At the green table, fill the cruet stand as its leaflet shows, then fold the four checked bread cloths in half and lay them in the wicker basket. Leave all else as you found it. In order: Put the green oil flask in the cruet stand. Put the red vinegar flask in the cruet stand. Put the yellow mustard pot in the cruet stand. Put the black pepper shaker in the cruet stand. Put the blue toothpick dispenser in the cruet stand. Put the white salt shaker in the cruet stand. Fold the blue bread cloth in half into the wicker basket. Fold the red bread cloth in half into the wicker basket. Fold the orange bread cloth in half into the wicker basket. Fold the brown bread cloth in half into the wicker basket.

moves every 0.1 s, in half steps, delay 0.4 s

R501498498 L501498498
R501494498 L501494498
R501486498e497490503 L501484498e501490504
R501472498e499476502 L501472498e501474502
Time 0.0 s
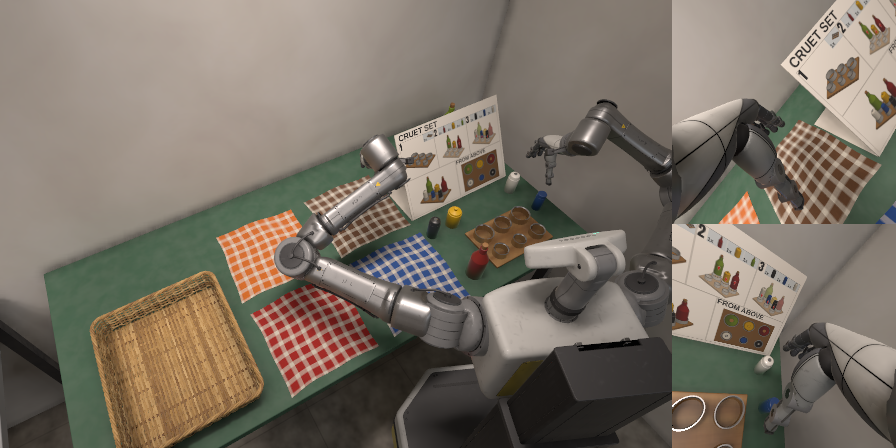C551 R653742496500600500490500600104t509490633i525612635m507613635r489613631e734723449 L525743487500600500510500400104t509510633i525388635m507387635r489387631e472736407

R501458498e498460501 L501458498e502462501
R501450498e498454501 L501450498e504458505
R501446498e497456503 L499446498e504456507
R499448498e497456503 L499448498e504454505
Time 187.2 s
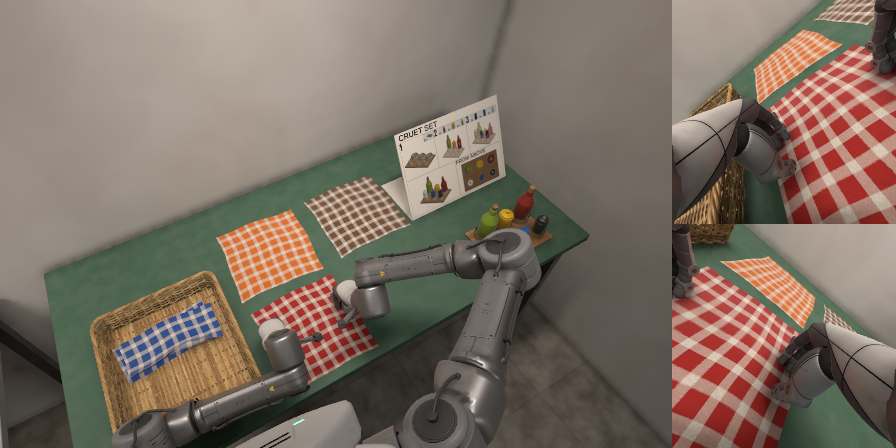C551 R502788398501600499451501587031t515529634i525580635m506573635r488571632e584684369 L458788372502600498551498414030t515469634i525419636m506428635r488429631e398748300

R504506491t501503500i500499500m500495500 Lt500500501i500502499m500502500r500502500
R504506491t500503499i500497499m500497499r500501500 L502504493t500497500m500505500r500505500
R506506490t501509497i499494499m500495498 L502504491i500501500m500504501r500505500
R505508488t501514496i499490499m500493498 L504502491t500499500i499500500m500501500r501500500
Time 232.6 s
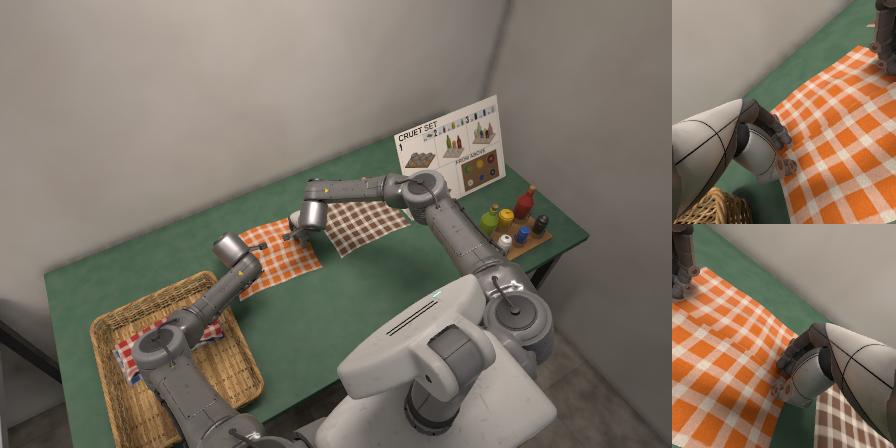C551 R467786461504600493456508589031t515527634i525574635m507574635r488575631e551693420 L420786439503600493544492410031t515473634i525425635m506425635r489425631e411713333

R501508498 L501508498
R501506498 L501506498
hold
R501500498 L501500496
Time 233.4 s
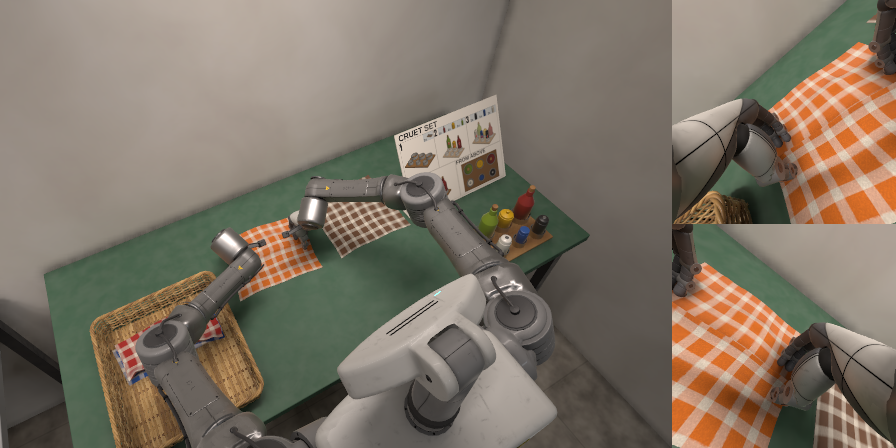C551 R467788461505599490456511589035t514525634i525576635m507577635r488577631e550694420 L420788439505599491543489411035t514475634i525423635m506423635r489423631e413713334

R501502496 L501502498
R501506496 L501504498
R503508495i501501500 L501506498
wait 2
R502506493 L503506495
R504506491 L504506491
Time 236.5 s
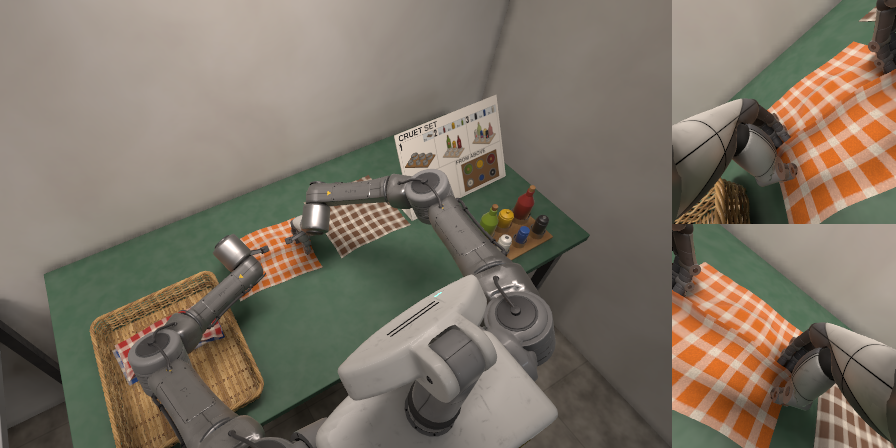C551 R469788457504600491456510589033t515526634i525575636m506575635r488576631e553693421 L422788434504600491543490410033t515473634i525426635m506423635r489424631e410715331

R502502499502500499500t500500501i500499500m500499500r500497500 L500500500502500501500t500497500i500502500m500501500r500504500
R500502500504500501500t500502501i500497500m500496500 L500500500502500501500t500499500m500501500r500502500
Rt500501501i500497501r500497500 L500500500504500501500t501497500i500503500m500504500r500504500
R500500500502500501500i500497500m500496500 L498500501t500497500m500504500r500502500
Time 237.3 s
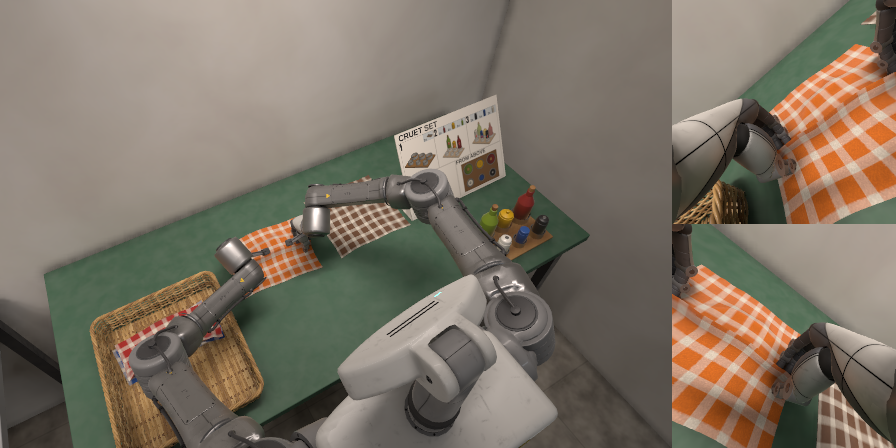C551 R468788458502600495456505590020t516533634i525569635m506570635r488568631e553693421 L422788436502600496544495410020t516467634i524432635m506430635r489432631e410717330

R500500500502500501500t500502500i500498500m500497500r500498500 L500500500504500501500t500497500i500503500m500503500r500503500
R500500500502500501500t500501501i500496500r500498500 L498498501m500504501
R500500500504502501500m500497501r500497500 L498498501502500501500t501495500i500503500m500504500r500504500
R500500500504502501500t500502501i500497501m500496501r500496500 L500500500502500501500i500504500m500505500r500505500
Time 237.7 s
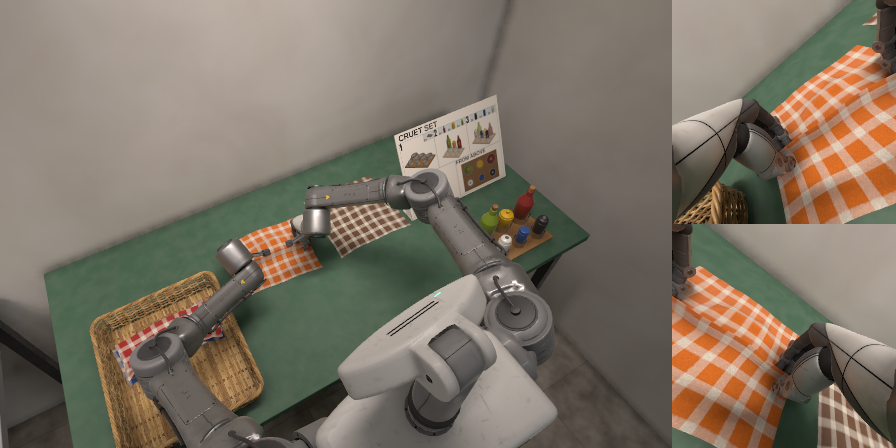C551 R468788459501600498456502590012t517538633i525565635m506568635r489564631e553692421 L422788436501600498544498410013t516464634i524435635m506433635r489436631e410717329

R500500500502500501500t501504500i500497500m500495500r500495500 L500500500502500501500t501496500m500506499r500505500
Rt501505500i500496500m500494500r500495500 L500500500502500501500t501496500i500504500m500505500r500505500
Ri500495500m500494500r500495500 Lt501495500i500504500m500505500r500505500
Rt500502499i500496500m500495499r500495500 Li500504500m500505500r500505500
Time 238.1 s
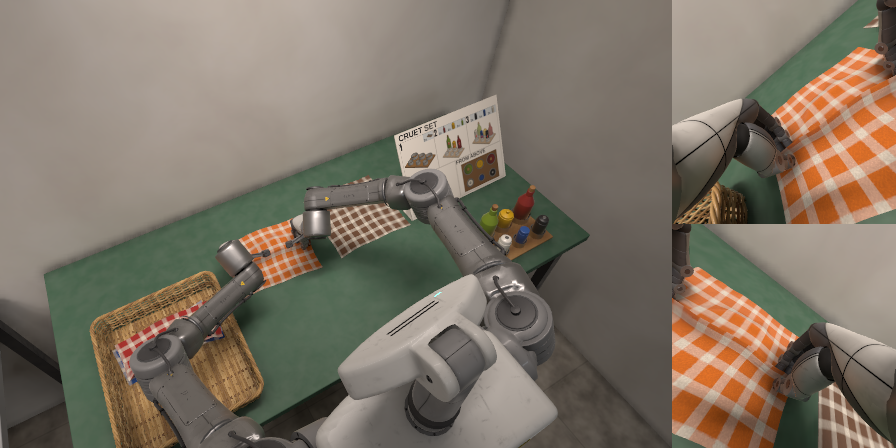C551 R468788459500600500457500590008t517538635i525561635m506564636r489560631e552692421 L421788437500600500544500410006t517460634i524438635m506437635r489439631e410718329

Ri500495500m500494499r500495500 Lt501494500i500505500m500505500r500505500
Ri500494499m500493499 Lt500498499i500506499m500506499
Li500507499
Rt501508498i499497499m500498499 Lt501490497i499506498m500504498
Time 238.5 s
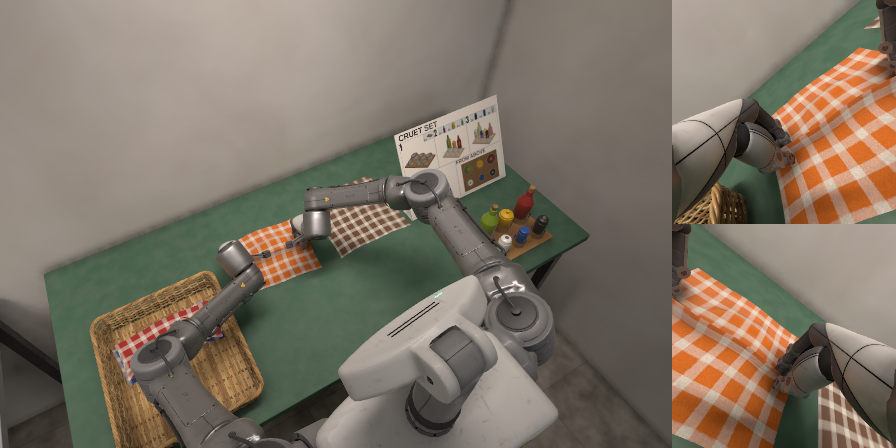C551 R468788459500600501457500590001t517540635i525557636m506558636r489555631e553693421 L421788437499600501544501410001t517459635i525441636m506443636r489445632e410718329

Rt502516496i498494498m500497498 Lt502482495i498507497m500504497
Rt503522493i497491496m499495496 Lt503475492i497510495m499506496
Rt502521493 Lt503475491
Rt502520493 Lt503477492
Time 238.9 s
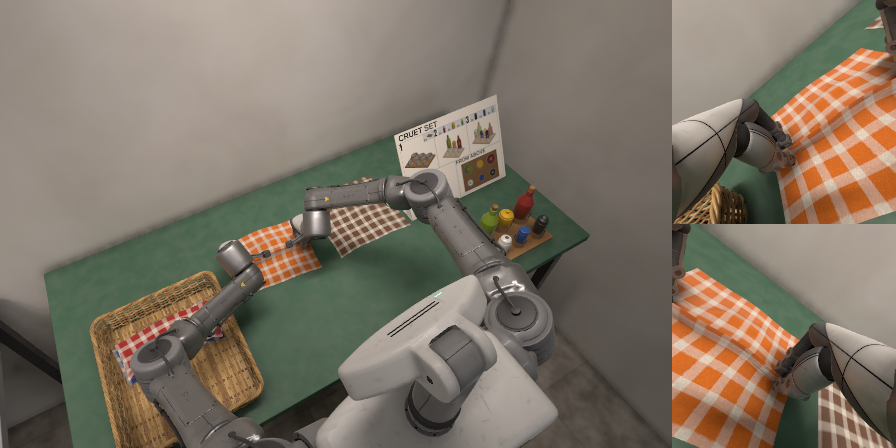C551 R467788460500600501457499590000t516538635i525553635m507555636r489551631e552692421 L421788437499600501544501410000t517461636i526444636m507445636r489449632e410718329

Rt502520493 Lt503478492
Rt502519493 Lt503478492
Rt502519493 L500500500t503478492
R502500499t502519493 L500498500t503478492
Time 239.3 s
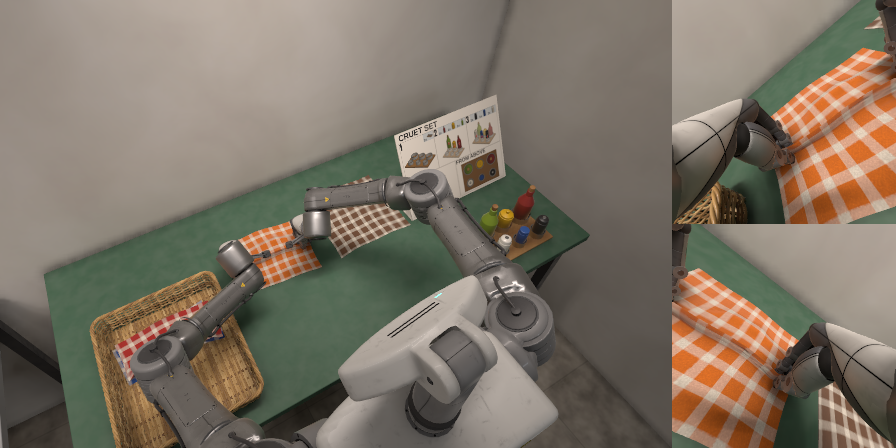C551 R468788459500600501457499590000t517541635i525554636m506555635r489551631e552693421 L421788437499600501543501410000t517458635i526443636m506444636r489449632e410718329

R502496499t502519493 L499496498t503478492
R502492499t502519493 L499492498t503478492
R501488498t502519493 L501488498t503478492
R501484498t502519493 L501484498t503478492
R501482498t502519493 L501482498t503478492
R501480498t502519493 L501480498t503478492
R501478498t502519493 L502478499t503478492
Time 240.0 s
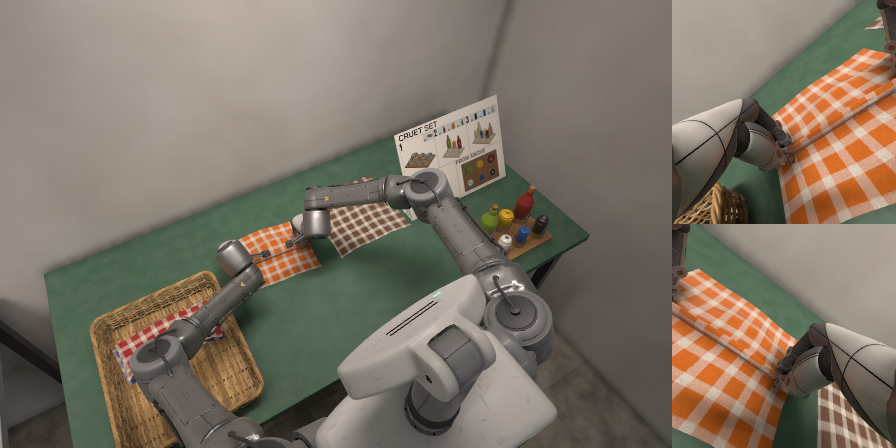C551 R468787460500600500457500590000t517541635i525554636m506555635r489551631e553692421 L421787437499600501543501410000t517457635i526443636m506444636r489449632e409718328

R501476498t502519493 L502476499t503478492
R501476498t502519493 L501474498t503478492
R501474498t502519493 L501472498t503478492
R501472498t502519493 L501472498t502478492e496480507
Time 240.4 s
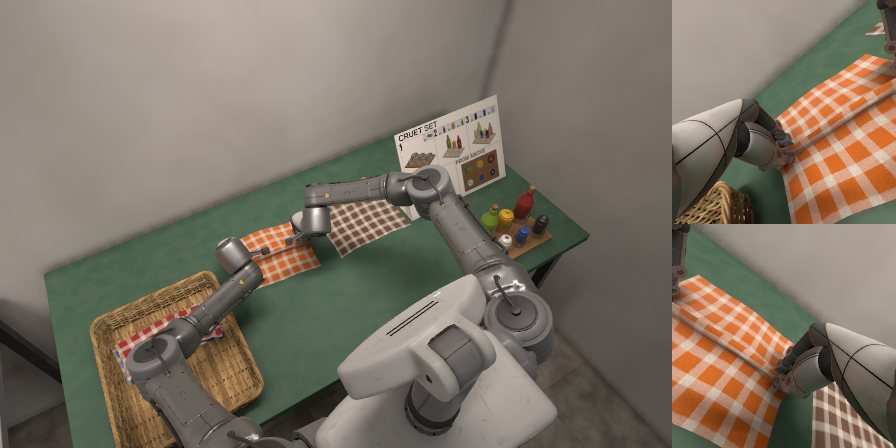C551 R468784459500600501457499590000t517541635i525555636m506555635r489551631e554689421 L421784437499600501544501410000t517457635i526443636m506443636r489449632e408716328

R499470498t502519493 L501472498t502479492
R501472498t502519493 L501472498t502479492
R501476498t502519493 L499476498t502479492
R501482498t502519493 L499482498t502479492
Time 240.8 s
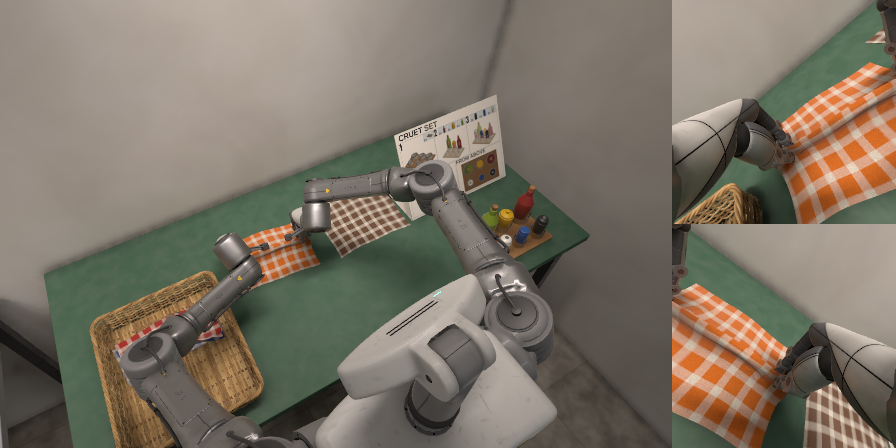C551 R468779459500600501457499590000t517541635i525555636m506555635r489551631e555686422 L421778437499600501544501410000t517457635i526443636m506443636r489449632e407713328

Rt502519493 L501490498t502479492
Rt502519493 Lt502479492
Rt502519493 Lt502479492
Rt502519493 Lt502479492
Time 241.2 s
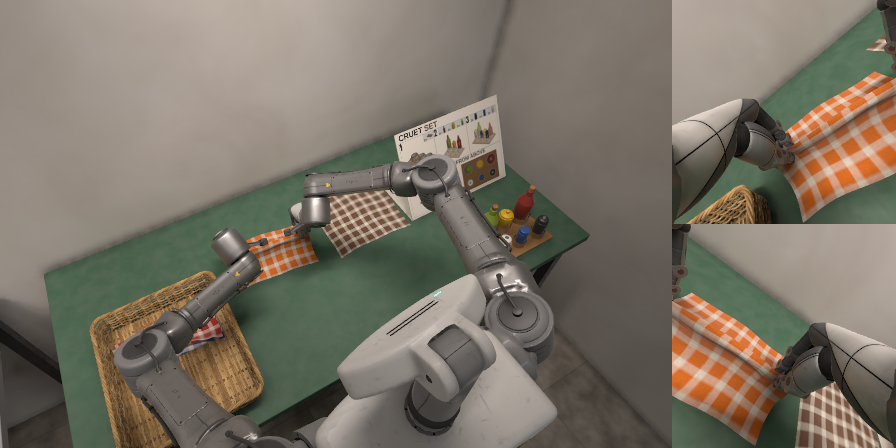C551 R468774459500600501457499590000t517541635i525555636m506555635r489551631e556683423 L421774437499600501544501410000t517457635i526443636m506443636r489449632e405710328

R501492498t502519493 L501492498t502479492
R501480496t502519493 L501482498t502479492
R503466495t502519493 L503466495t502479492
R502452493502498501500t502519493 L504452493500498500500t502479492
R504440493t502519493 L506438492502498499500t502479492
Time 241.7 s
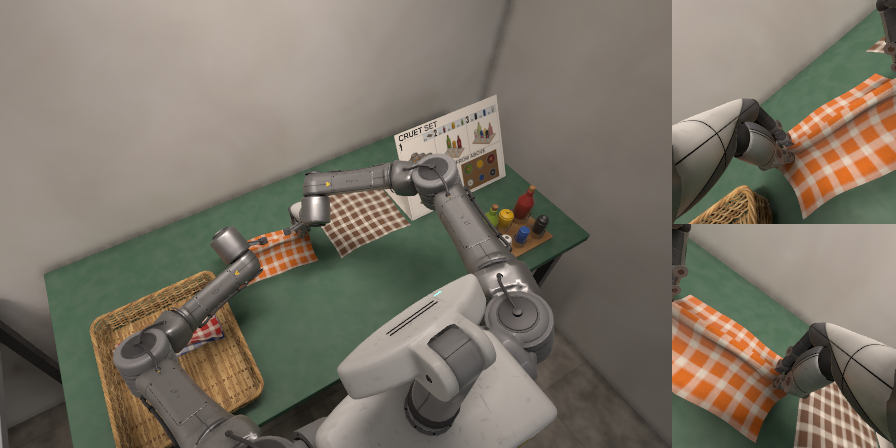C551 R468774459500600501457500590000t517541635i525555636m506555635r489551631e556683423 L421773437499600501544501410000t517457635i526443636m506443636r489449632e405710328

R504428493t502519493 L506428490t502479492e486462502
R504424493500498500500t502519493 L506424490501498502500t502479492
R502420493t502519493 L506422490501498502500t502479492
R502422493502496499500t502519493 L503422489500498500500t502479492
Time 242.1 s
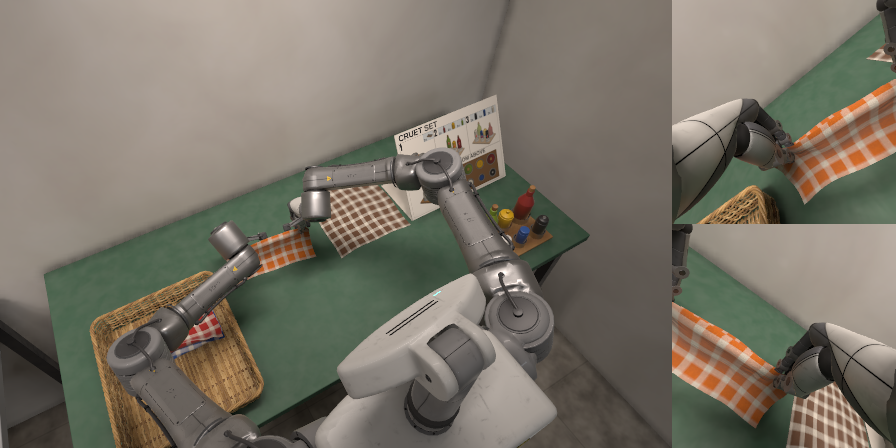C551 R468764459499600502456498590000t517541635i525555636m506555635r489551631e559677423 L422764436499600502544502410000t517457635i526443636m506443636r489449632e403706328

R501422489t502519493 L503422487500498500500t502479492
R497426482t502519493 L498426480500498500500t502479492
R487434468500498500500t502519493 L491434467500498500500t502479492e478462481
R475446457t502519493 L476446453500498500500t502479492
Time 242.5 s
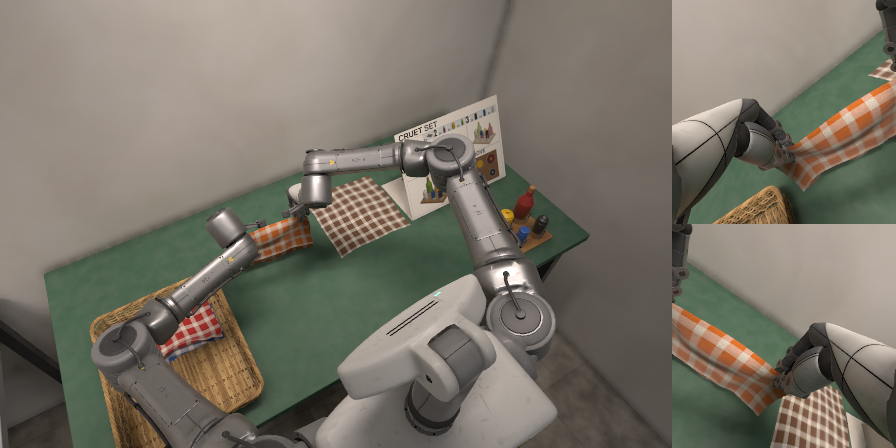C551 R468748458499600503455497589000t517541635i525555636m506555635r489551631e562667424 L422748435498600503546503411000t517457635i526443636m506443636r489449632e399698327

R465464443501498502500t502519493 L467466443500498500500t502479492
R461480436t502519493 L461480436t502479492
R459490435502498499500t502519493 L458492433500498500500t502479492
R459494435t502519493 L458494433t502479492
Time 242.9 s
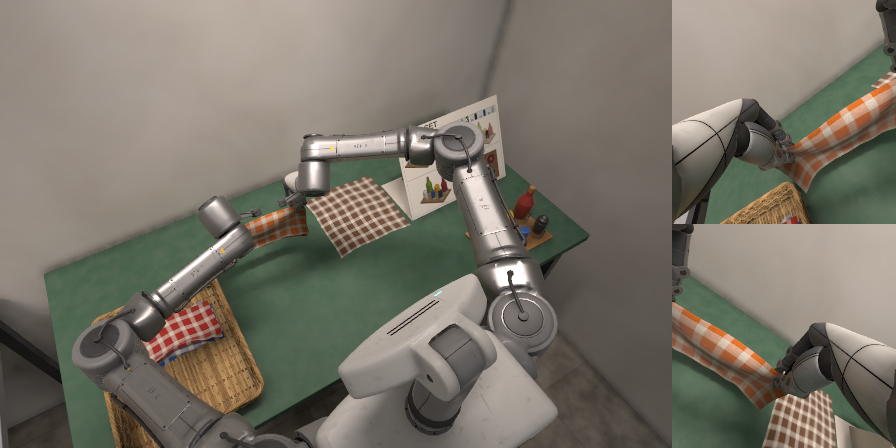C551 R466735452498600503453496588000t517542635i525555636m506555635r489551631e563659423 L420735428498600503547504412000t517457635i526443636m506443636r489449632e394690322

R459496435t502519493 L461494434t502479492e469486436
R459494435500498500500t502519493 L461494434t502479492
R459494435t502519493 L461496434500498500500t502479492
R459494435t502519493 L463496434t502479492
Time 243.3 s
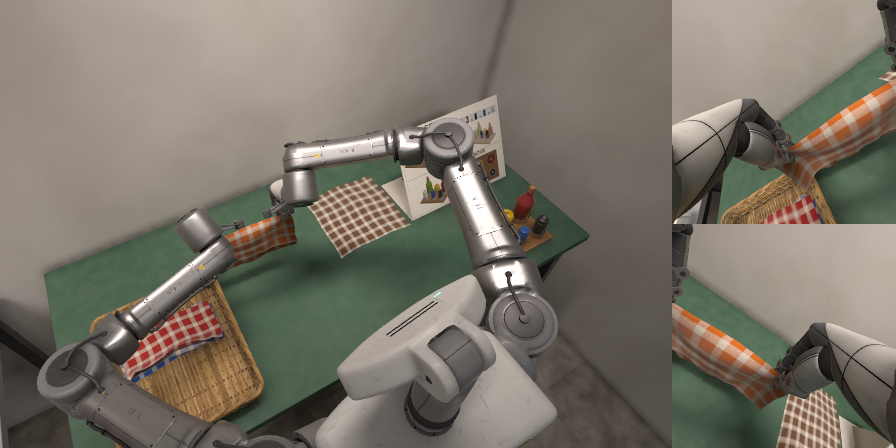C551 R457732439498600504452495588000t517542635i525555636m506555635r489551631e554657421 L412732415498600504548504412000t517457635i526443636m506443636r489449632e387689309

R459496437t502519493 L461494434t502479492
R461496436t502519493 L461494436t502479492
R461494436501498502500t502519493 L463494436t502479492
R461494436t502519493 L463494436500498500500t502479492
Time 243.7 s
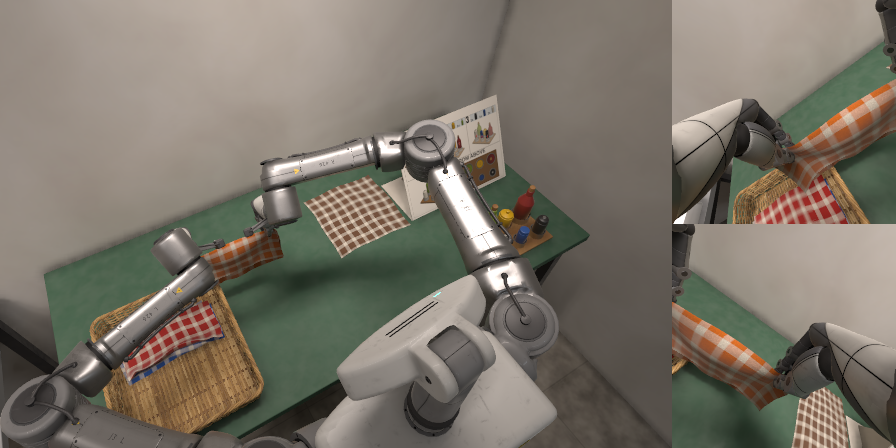C551 R448731425498600504452495587000t517542635i525555636m506555635r489551631e544656418 L403731401498600505549505413000t517457635i526443636m506443636r489449632e381686293

R461494436t502519493 L463494436t502479492e493476431
R461494434500498500500t502519493 L463494434t502479492e495468431
R463496434t502519493 L463494434t502479492
R466498433t502519493 L466496433t502479492
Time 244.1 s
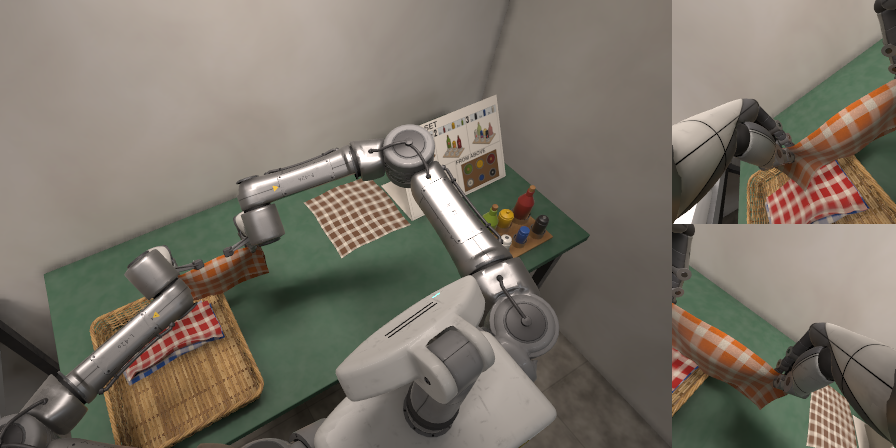C551 R439731412498600505451495587000t517542635i525555636m506555635r489551631e533655413 L395730387498600505549505413000t517457635i526443636m506443636r489449632e378682277

R468498432t502519493 L468496432501498502500t502479492
R472498431t502519493 L472498429t502479492
R475500428t502519493 L477502427t502479492
R479502427t502519493 L479502427t502479492
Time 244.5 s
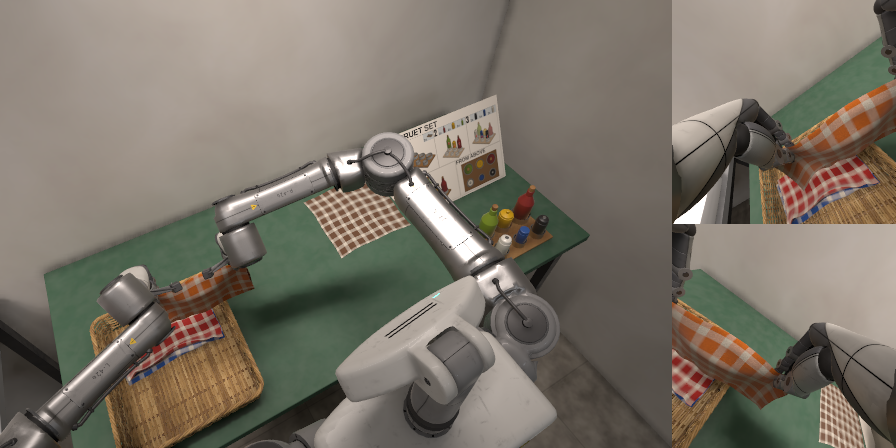C551 R431730398498600505450495587000t517542635i525555636m506555635r489551631e522655406 L387730373498600505549505413000t517457635i526443636m506443636r489449632e378675261

R481504426t502519493 L481502426t502479492
R483504426t502519493 L481504426t502479492
R485508425t502519493 L485506425t502479492
R490512426t502519493 L490512426t502479492
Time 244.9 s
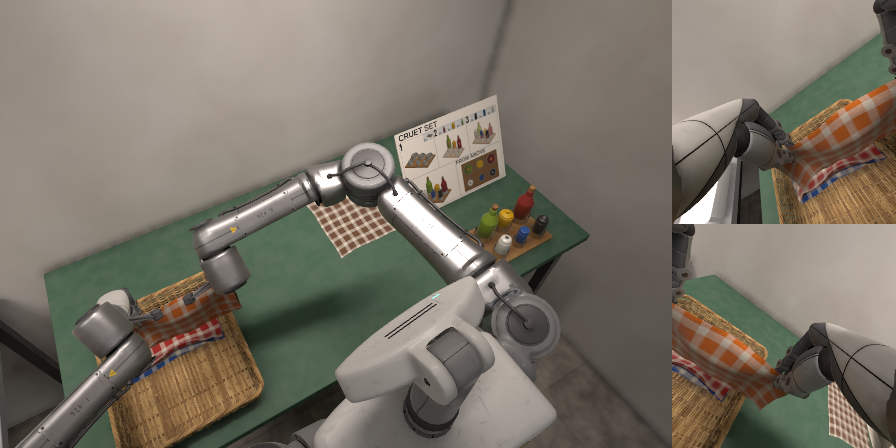C551 R425731383498600504450495587000t517542635i525555636m506555635r489551631e512655399 L381730358497600505550506414000t517457635i526443636m506443636r489449632e382667245

R496518428t502519493 L496518426498500499500t502479492
R506526432t502519493 L503528431t502479492
R516536437t502519493 L513536436t502479492
R522542444t502519493 L521542442t502479492
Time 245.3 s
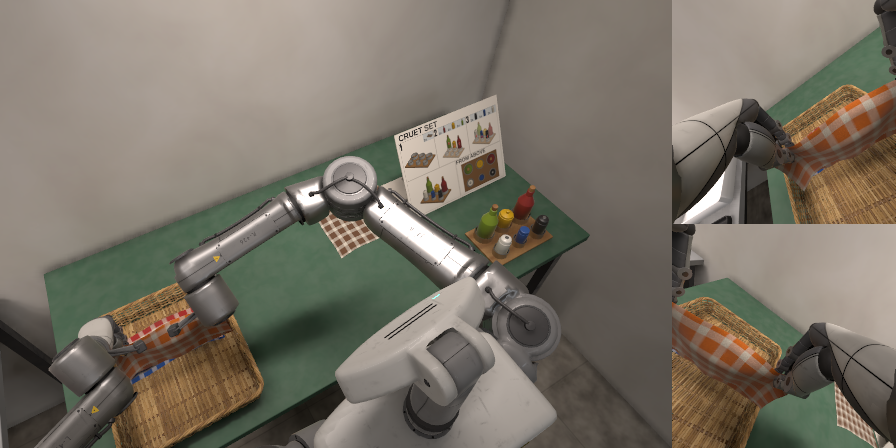C551 R421733367498600504450495587000t517542635i525555636m506555635r489551631e504656390 L377732342497600505550506414000t517457635i526443636m506443636r489449632e388657232

R525544449t502519493 L525544447t502479492
R525542456498500499500t502519493 L527542455498500499500t502479492
R525538462t502519493 L526538461t502479492
R522532467t502519493 L522532467t502479492
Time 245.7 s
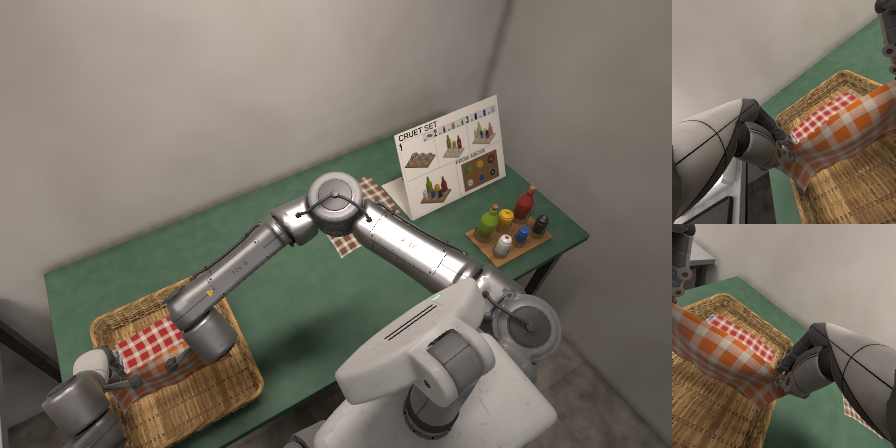C551 R423740354498600505450495587000t517542635i525555636m506555635r489551631e498659384 L379740329497600504550505414000t517457635i526442636m506443636r489449632e394649226

R519526472t502519493e488526487 L517526472t502479492
R516520477t502519493 L514520475t502479492
R512514484t502519493 L512514482t502479492
R507508490t502519493 L509510487t502479492
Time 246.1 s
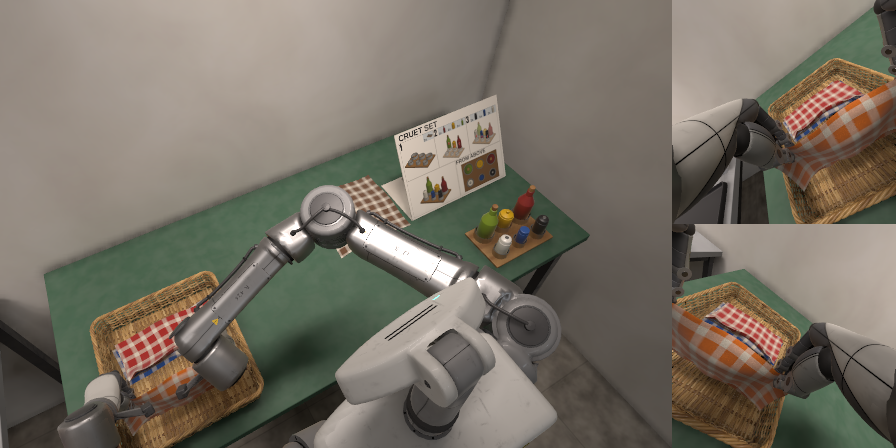C551 R428748346498600504450496587000t517542635i525555636m506555635r489551631e495664381 L384748320498600504550504414000t517457635i526442636m506443636r489449632e395648224

R505504495t502519493 L507504494499500498500t502479492
R503500497t502519493 Lt502479492
R504498499t502519493 Lt502479492
Rt502519493 Lt502479492
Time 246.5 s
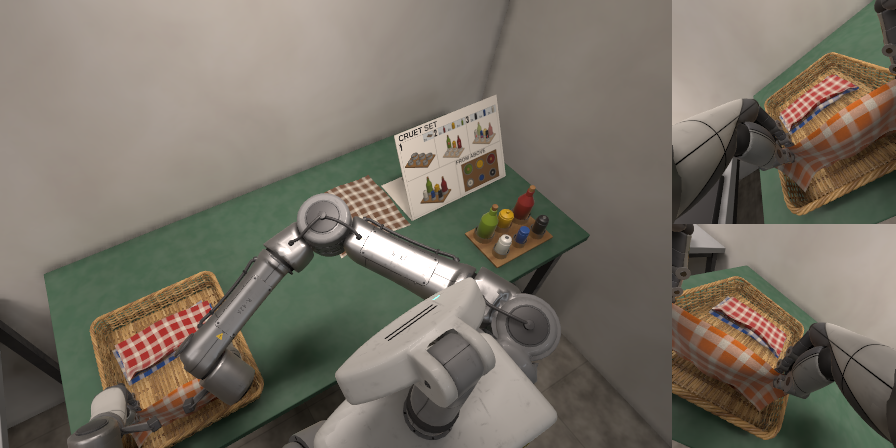C551 R430752342498600504450496587000t517542635i525555636m506555635r489551631e494667379 L386752317498600503550504414000t517457635i526442636m506443636r489449632e395648224

Rt502519493 Lt502479492
Rt502519493 Lt502479492
R504498501t502519493 L504496501t502479492
Rt502519493 Lt502479492
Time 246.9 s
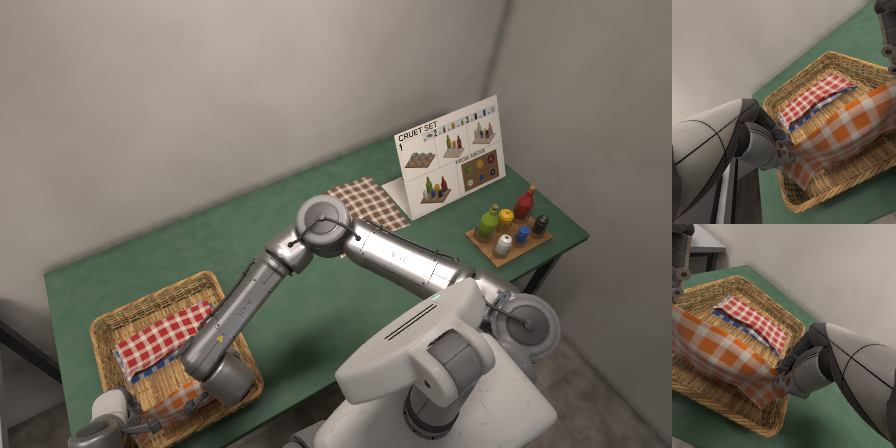C551 R430752342498600504450496587000t517542635i525555636m506555635r489551631e494667379 L386752316499600503550503414000t517457635i526442636m506443636r489449632e395648224

Rt502519493 Lt502479492
Rt502519493 Lt502479492
Rt502519493 Lt502479492
Rt502519493 Lt502479492
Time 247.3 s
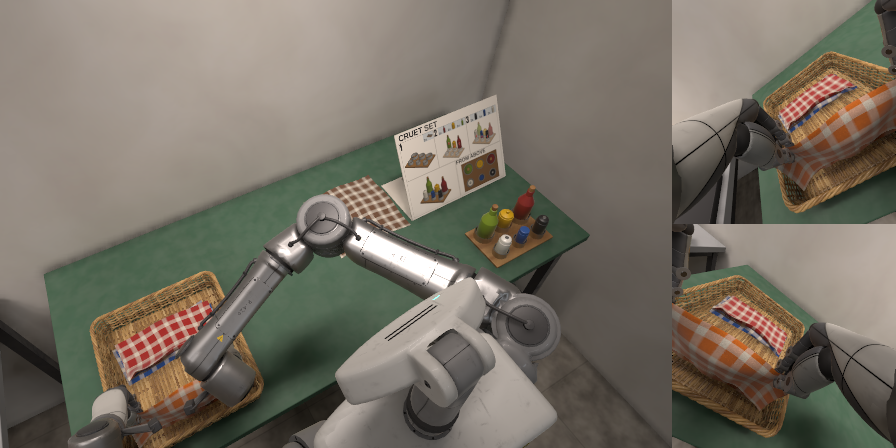C551 R430752342498600504450496587000t517542635i525555636m506555635r489551631e494667379 L386752317499600503550503414000t517457635i526442636m506443636r489449632e395648224

Rt502519493 Lt502479492
R504500499t502519493 L502498501t502479492
R502504501t502519493e501520504 L502502501t502479492
R501508504t502519493e502528506 L501508502t502479492
R499512504t502519493e504532507 L499514502t502479492
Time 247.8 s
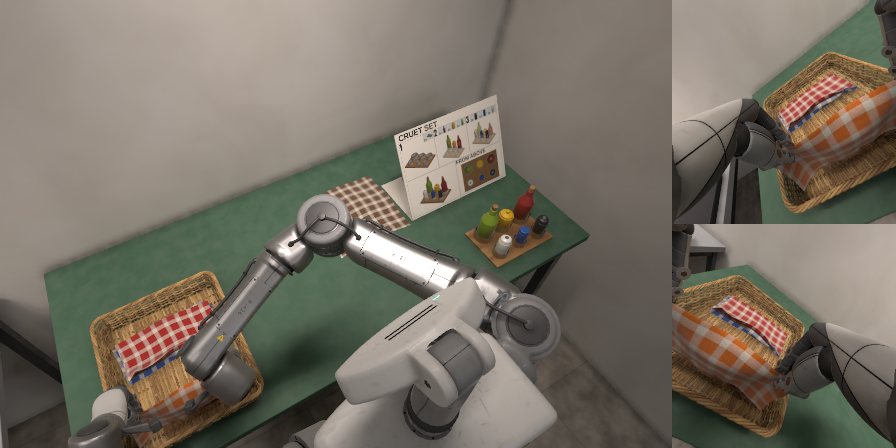C551 R430752342498600504450496587000t517542635i525555636m506555635r489551631e494667379 L386752317499600503550503414000t517457635i526442636m506443636r489449632e395648224

R499516504t502519493e501528504 L499516504t502479492
R499518504t502519493e499522502 L499518504501500502500t502479492
R500520506500498500500t502519493e501518504 L497520505t502479492
R498520509t502519493e504524505 L498522507t502479492
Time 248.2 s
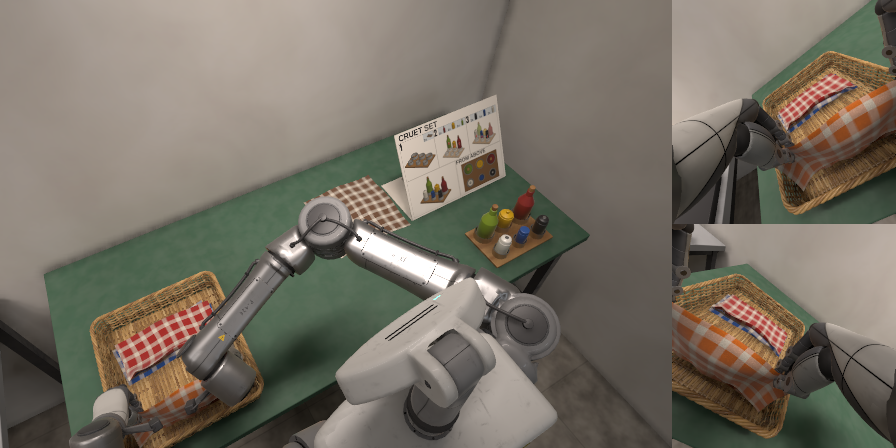C551 R430754343498600503450496587000t517542635i525555636m506555635r489551631e495671381 L386754317499600503550503414000t517457635i526442636m506443636r489449632e394650224

R497518511t502519493e507530509 L498520509498502501500t502479492
R497518511t502519493e506534507 L497518511t502479492
R497518511498500501500t502519493e505532505 L495516512t502479492
R495518512t502519493e505526505 L496516514t502479492
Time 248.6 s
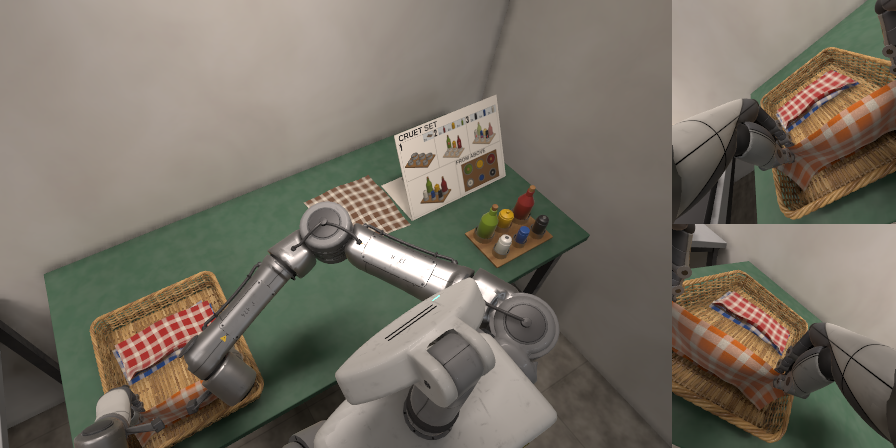C551 R429758344499600503450496586000t517542635i525555636m506555635r489551631e495675381 L385758318498600503550504414000t517457635i526442636m506443636r489449632e392654225

R494514514t502519493e502516501 L494514514t502479492
R494514514t502519493 L494516514498500501500t502479492
R496514514t502519493 L496514514t502479492
R497512511498500501500t502519493e505522503 L497512511t502479492
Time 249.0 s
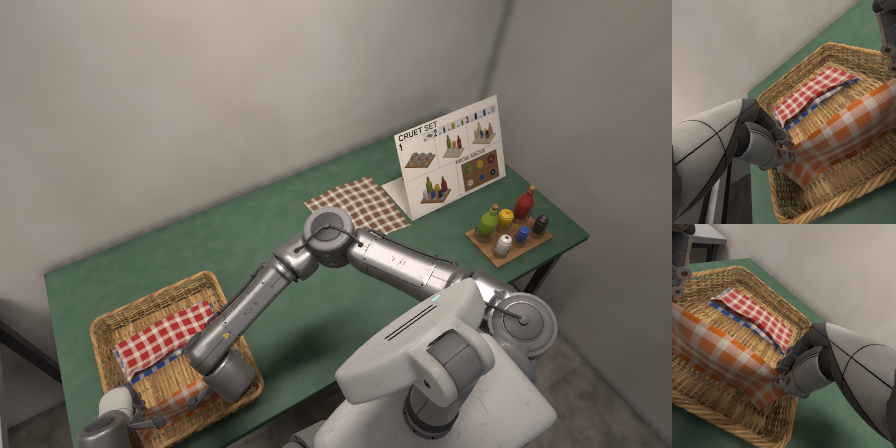C551 R428762346499600502450497586000t517542635i525555636m506555635r489551631e496681383 L384762321498600502549503413000t517457635i526442636m506443636r489449632e390660227

R498508509t502519493e505524503 L498508509t502479492
Rt502519493 Lt502479492
Rt502519493 Lt502479492
Rt502519493 L501496498t502479492
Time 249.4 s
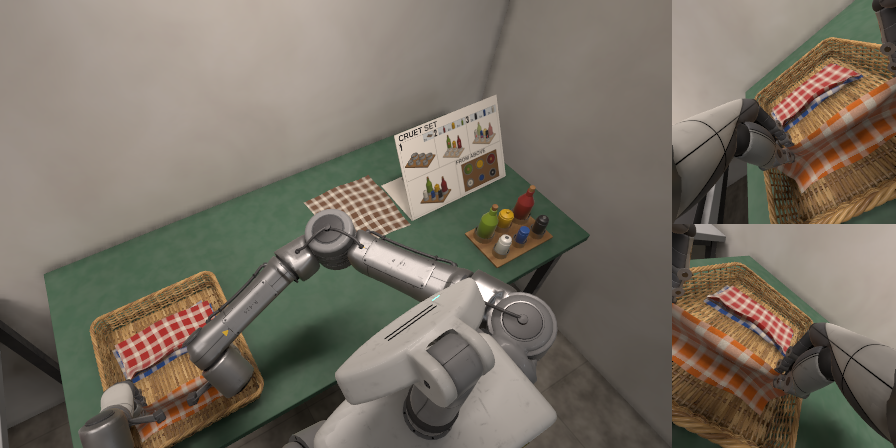C551 R426766350499600502450498586000t517542635i525555636m506555635r489551631e497685384 L382766324498600501549502413000t517457635i526442636m506443636r489449632e388666229

Rt502519493 Lt502479492
Rt502519493 Lt502479492
Rt502519493 Lt502479492
R502500499t502519493 Lt502479492
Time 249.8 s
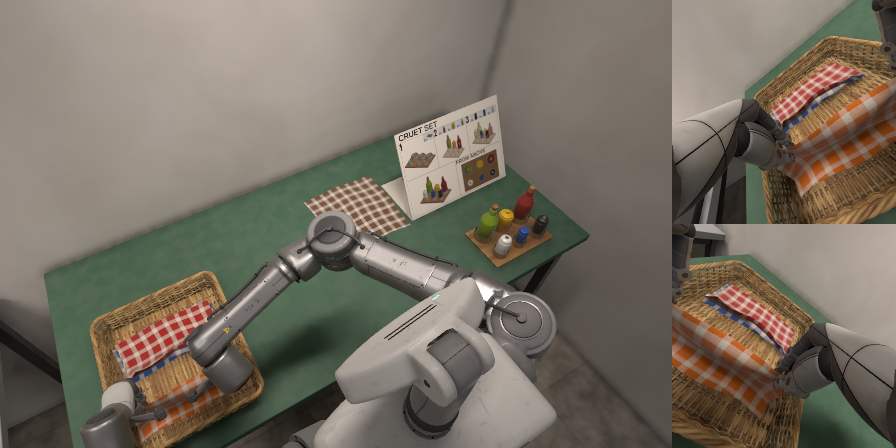C551 R426767350499600502450498586000t517542635i525555636m506555635r489551631e498686384 L381767325498600502549502413000t517457635i526442636m506443636r489449632e387667230

R501504504499500498500t502519493 L499502504499498498500t502479492
R496510509t502519493 L496508509t502479492
R494514516498500499500t502519493 L494516516498500499500t502479492
R491518519496502499500t502519493 L491520519496500499500t502479492
R489520522t502519493 L489520522495500497500t502479492e487524529
R491520521498500499500t502519493 L489518522t502479492e489522526
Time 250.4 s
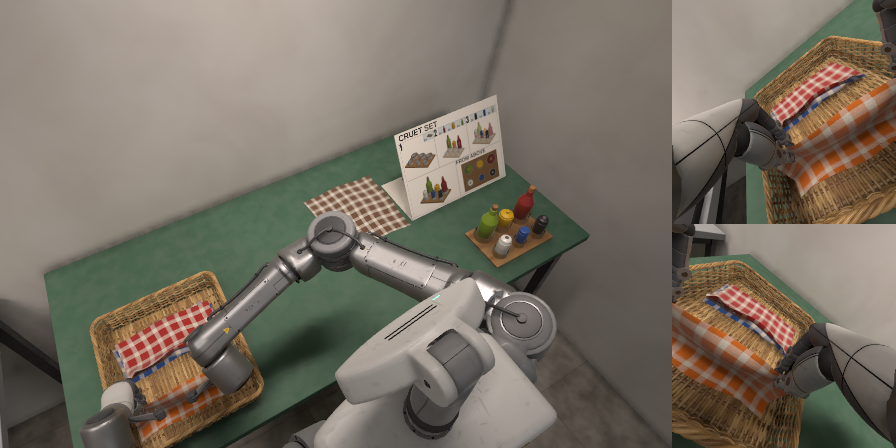C551 R425768351500600501450499586000t517542635i525555636m506555635r489551631e498687384 L381767326499600501550502413000t517457635i526442636m506443636r489449632e387668230

R491520519498500499500t502519493 L491518519498500499500t502479492e490522524
R491520521498500499500t502519493 L493520519498500499500t502479492
R491520519496500499500t502519493 L491518519495498497500t502479492
R491522521495500497500t502519493 L491522519t502479492
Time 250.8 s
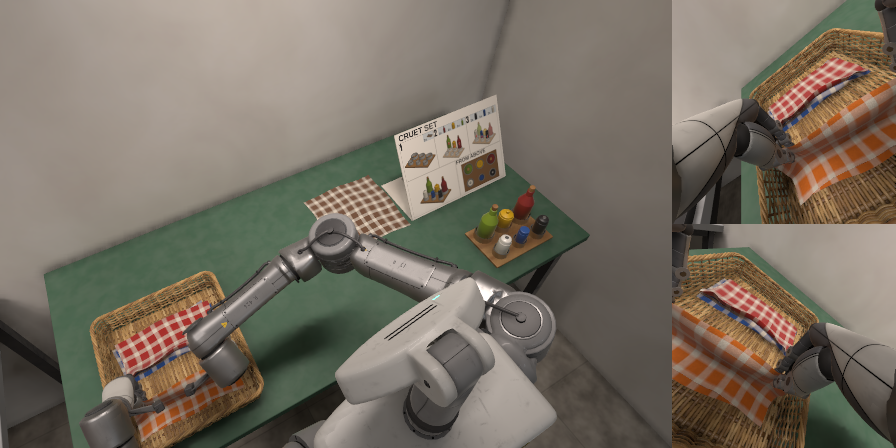C551 R423772355501600499450501587000t517542635i525555636m506555635r489551631e499690385 L378772330501600499550498413000t517457635i526442636m506443636r489449632e385673235

R493522519495500497500t502519493 L491522519496500499500t502479492
R493522519496500499500t502519493 L493522519495500497500t502479492
R492520517496500499500t502519493 L492520517495500497500t502479492
R494520516496500499500t502519493 L496518516496500499500t502479492
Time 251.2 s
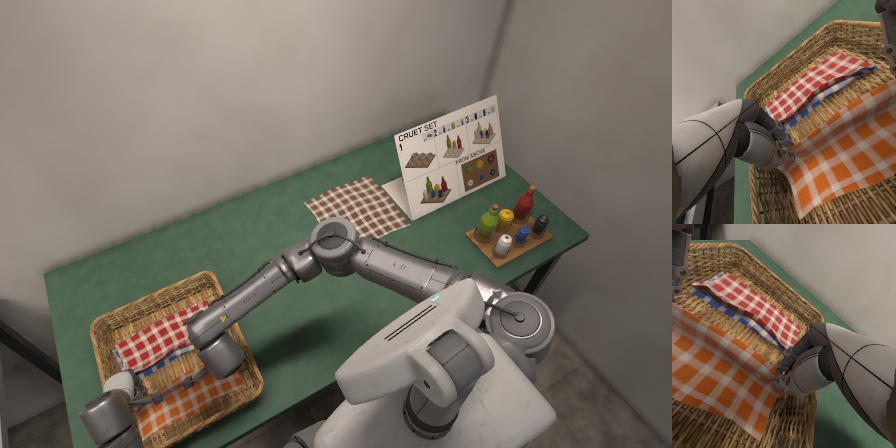C551 R421776359502600497450504587000t517542635i525555636m506555635r489551631e499692385 L376776333503600496550495414000t517457635i526443636m506443636r489449632e383676239

R497516513496500499500t502519493 L497514511496500499500t502479492
R498510509t502519493 L496510509t502479492
R499504504t502519493 Lt502479492
R502500499500500500500t502519493 Lt502479492
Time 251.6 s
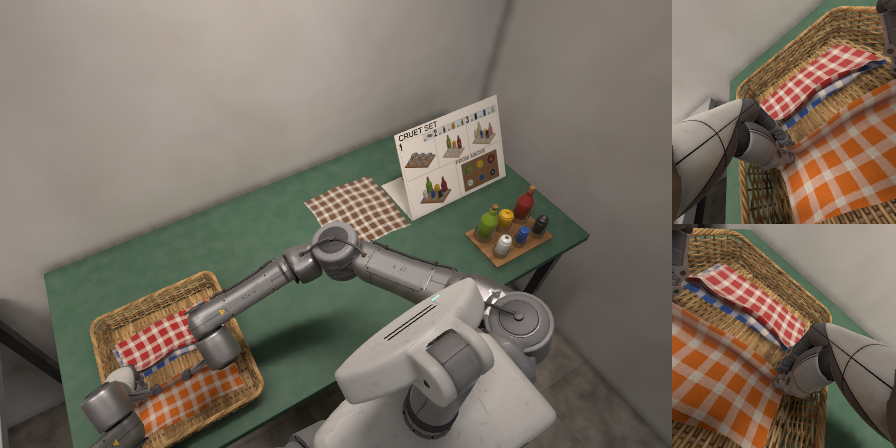C551 R418782363505600493450509586000t517542635i525555636m506555635r489551631e500697384 L374782338505600492550491414000t517457635i526443636m506443636r489449632e381682245

Rt502519493 Lt502479492
Rt502519493 Lt502479492
Rt502519493 Lt502479492
R502498501t502518493 Lt502479492
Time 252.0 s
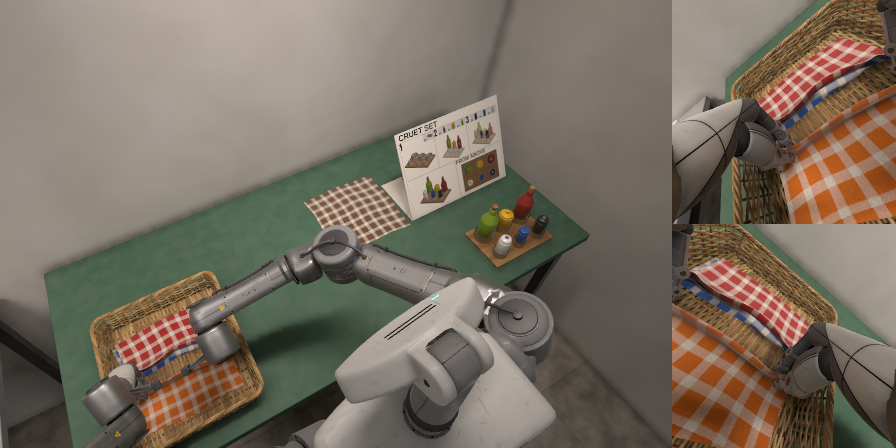C551 R417784365505599491450510586000t517542635i525555636m506555635r489551631e500698384 L373784339506599491550489414000t517457635i526443636m506443636r489449632e381683247

R502498501502500501500t501515495i498492497m500497499r500502500e501510496 L502498501502500501500t502483494i498509497m500505497r500498500
R501498502505500505500t501509497i499497498m501499499r500504500e503512497 L502498501505500503500t501490497i498506498m501504498r500497500
R501498502508500506500t500500499i500505499m501506500r500508500e501510496 L501498504507502504500t500500499i499499499m501498499r500492500
R499498504510500506500t500502500i500503500m500503500r500506500 L501500504510502506500t500498499i499501499m501501499r500496500
R499498504509500504500t500498500i500505499m500505500r500507500 L501500502510500506500t500501499i500498499m500497499r500494500
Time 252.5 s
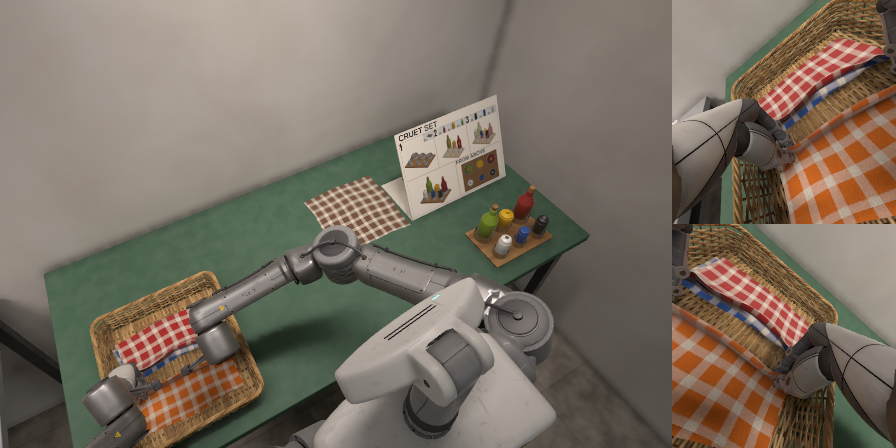C551 R417784365505599491451510586000t517542635i525555636m506555635r489551631e500699384 L373784339505599491550489414000t517457635i526443636m506443636r489449632e381683247

R499498504507500504500i500503500r500504500e498510494 L499498502510500506500t500500499i500500499m500499499r500499500
R499496504508500506500t499494500i500505500m500505500r500506500 L498498507510500506500t499504499i500497500m499495500r500495500
R498496509510500506500t499492500i500507500m500507500r500508500 L498498509510500506500t499508499i500494500m500493500r500493500
R498498509510500506500t499492500i500507500m500507500r500507500 L499498511510500506500t498511499i500491500m500491500r500490500
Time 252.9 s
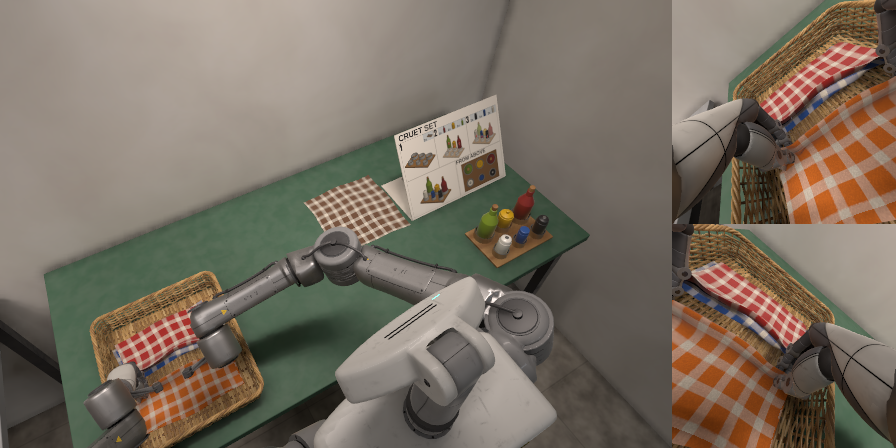C551 R417785366502600497450504587000t517542634i525559636m506559635r489558631e500699384 L373784340502600497550496413000t517457635i525441636m507442635r489443631e382685245

R496498509510500506500t499495500 L496498509510500506500t499507500
R496498509510500506500e498508492 L496498509510500506500
R496496509510500506500e500514494 L496496509510500506500t500501501i500498501m500498501r500498500
R496488509507500504500t499497500i500503500m500503500r500504500e501508498 L497488511t499503501i500496501m500497501r500497500
